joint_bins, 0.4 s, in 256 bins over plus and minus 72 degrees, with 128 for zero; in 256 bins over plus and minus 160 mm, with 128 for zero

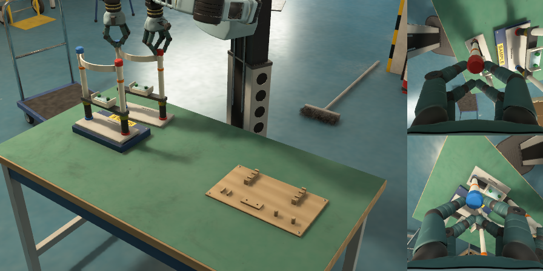R joints 104 24 -96 90 103 -89 -90, 483 -61 1056, -1 0 -100, -90 44 1, 24, tips 18 -21 130, 19 19 130, -19 7 127, -19 -5 127. L joints 108 34 -97 119 -75 86 93, 368 69 1055, 0 0 -100, 99 17 0, 24, tips 19 21 130, 19 -19 130, -19 -5 127, -19 7 127. Torso joints 728. Base. Camera 1074 1761 1787, -40 -75 -52, -88 47 0

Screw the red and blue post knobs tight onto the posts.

131 130 123 128 130 131 206 21 128 128 128 128 128 128 128 128 128 128 128 128 124 132 133 135 126 131 49 21 128 127 128 128 129 128 128 128 128 128 128 128 129 128 128 128
